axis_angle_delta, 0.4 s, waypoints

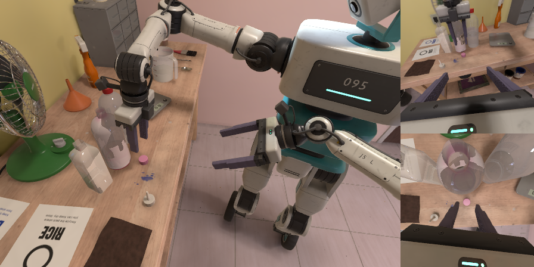R 371 -505 103, 2 -11 -99, -99 -15 0, 50. L 296 -259 126, 18 -84 -51, -98 -21 0, 119. Camera 708 -153 601, -65 -28 -71, -43 90 4

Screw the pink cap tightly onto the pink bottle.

right position: 0.0 0.1 -3.6; rotation: -0.03 -0.01 1.00 13.0
left position: 0.0 0.0 0.0
